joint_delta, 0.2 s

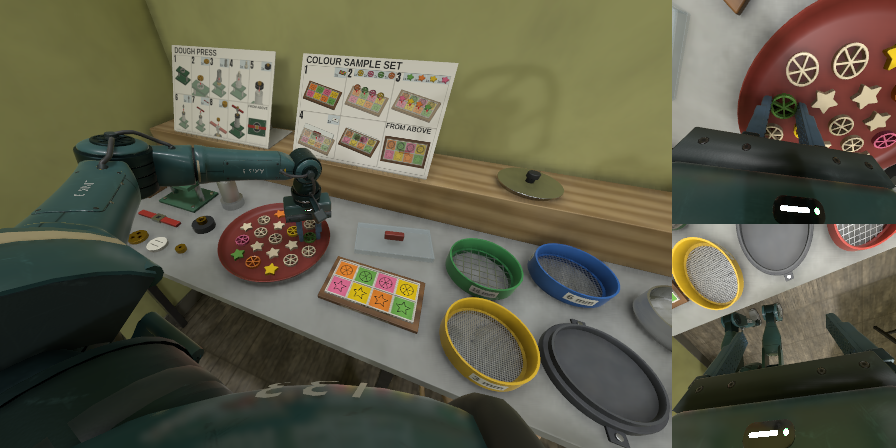R joints -15 122 28 131 -60 77 -130, 316 -271 221, 0 0 -100, 0 -100 0, 110. L joints 83 58 -98 92 -95 77 -104, 476 337 18, -1 2 -100, -66 75 2, 34. Torso joints 369. Base. Head 30 42. Camera 102 41 483, 65 37 -67, 49 -87 0

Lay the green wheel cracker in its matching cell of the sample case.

L505502502503503506500497 B500500500 E500500
